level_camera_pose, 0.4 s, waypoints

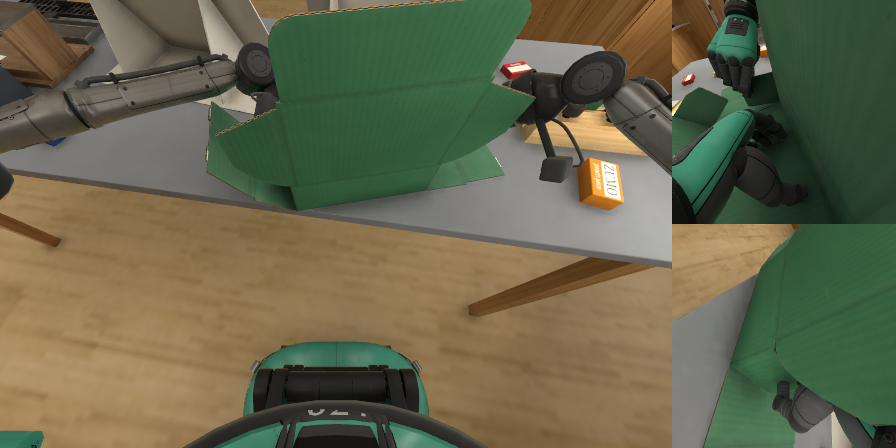R 167 351 338, -7 94 35, -99 -11 8, 0, tips 18 37 106, 19 51 108, 7 45 63, -10 43 56, -22 42 51. L 21 375 279, 15 92 -36, -98 9 -18, 66, tips 19 -7 124, 21 -88 126, 4 -87 125, -11 -90 121, -27 -91 109. Base. Head 0 47. Camera 394, 0 89 47, 100 0 0
R542588334493594535401489508000t500500500i500500500m500500500r500500500l500500500 L505594320515592464402509482066t500500500i500500500m500500500r500500500l500500500 B500500500 E500500

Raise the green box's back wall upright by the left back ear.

R542589335493594535401489508000t503521486i505480484 L505598318514591461402508482066t496500501i500501500r498501501l500500501 E501500
